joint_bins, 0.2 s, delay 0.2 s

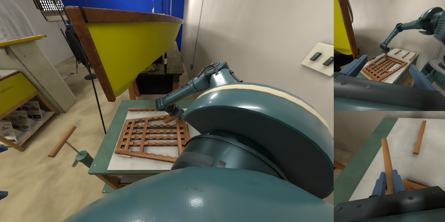R joints 74 70 -114 95 52 -95 -31, 315 -563 93, -31 -70 -64, -93 38 4, 19. L joints 35 28 -18 89 -58 89 -77, 446 97 335, -25 -97 -7, -94 26 -21, 110. Torso joints 459. Base. Head -53 43. Camera 79 -66 612, 44 -58 -69, -80 -60 0

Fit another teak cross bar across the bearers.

126 130 123 153 106 126 125 0 128 128 128 128 128 128 128 255 128 128 128 128 128 128
